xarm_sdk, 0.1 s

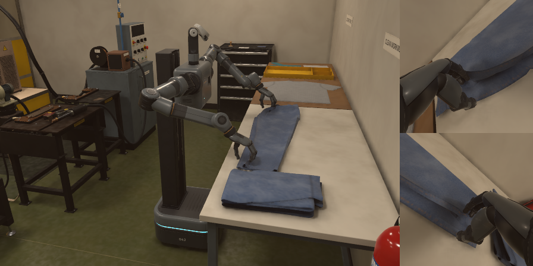R 423 -456 858, 8 0 -100, 100 -2 8, 48, tips 16 15 124, 26 79 124, 6 79 125, -15 79 121. L 471 382 857, 7 -2 -100, -97 23 -7, 47, tips 17 -15 124, 26 -79 125, 6 -79 125, -15 -79 121. Base. Camera 600 -1950 1590, -24 90 -37, 97 25 -2
right.set_servo_cartesian([423.3, -455.5, 858.0, 175.6, -0.1, 88.7])
right.set_gripper_position(422)
right.move_thumb(16.3, 14.7, 123.7)
right.move_index(26.4, 78.7, 124.5)
right.move_middle(5.6, 79.1, 124.6)
right.move_ring(-15.5, 79.1, 121.0)
left.set_servo_cartesian([470.9, 381.6, 857.4, -175.8, -0.1, -103.2])
left.set_gripper_position(418)
left.move_thumb(16.7, -15.0, 123.7)
left.move_index(26.4, -78.6, 124.8)
left.move_middle(5.6, -78.8, 124.9)
left.move_ring(-15.5, -79.0, 120.9)
base.move(0.0, 0.0, 0.0)

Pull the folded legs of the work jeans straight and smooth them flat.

right.set_servo_cartesian([422.0, -454.9, 861.9, 176.0, 0.1, 88.7])
right.set_gripper_position(469)
right.move_thumb(16.3, 10.8, 123.7)
right.move_index(26.5, 81.7, 124.5)
right.move_middle(5.6, 82.1, 124.6)
right.move_ring(-15.5, 82.1, 121.0)
left.set_servo_cartesian([469.5, 382.4, 861.3, -176.5, 0.1, -103.2])
left.set_gripper_position(469)
left.move_thumb(16.7, -11.0, 123.7)
left.move_index(26.4, -82.6, 124.8)
left.move_middle(5.6, -82.9, 124.9)
left.move_ring(-15.5, -82.0, 120.9)
base.move(-0.2, 0.0, 0.0)
